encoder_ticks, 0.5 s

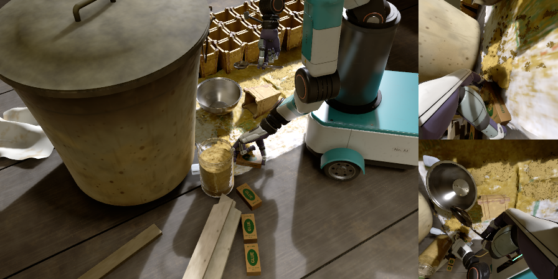R joints 49 59 -91 108 60 -21 139, 319 -105 226, 3 95 -30, -10 -30 -95, 0, tips 16 42 121, 24 54 121, 7 55 122, -8 29 64, -17 31 56. L joints 21 14 -62 56 -55 -61 89, 321 178 20, 0 50 -87, -100 0 0, 88, tips 15 9 122, 24 -94 122, 6 -94 124, -8 -29 64, -17 -31 57. Torso joints 5. Camera 182 1193 1204, 18 -67 -72, -98 -22 -4
2607,2718,1012,3272,2735,1812,3634,0,16,42,121,24,54,121,7,55,122,-8,29,64,-17,31,56,2287,2212,1344,2687,1427,1351,3062,88,15,9,122,24,-94,122,6,-94,124,-8,-29,64,-17,-31,57,5

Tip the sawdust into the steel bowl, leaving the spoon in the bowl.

2604,2719,1013,3273,2731,1814,3637,0,17,52,117,22,46,118,6,52,121,-8,29,63,-17,31,57,2287,2212,1344,2687,1426,1351,3063,73,17,-5,124,23,-82,123,6,-94,124,-8,-29,62,-17,-31,57,5
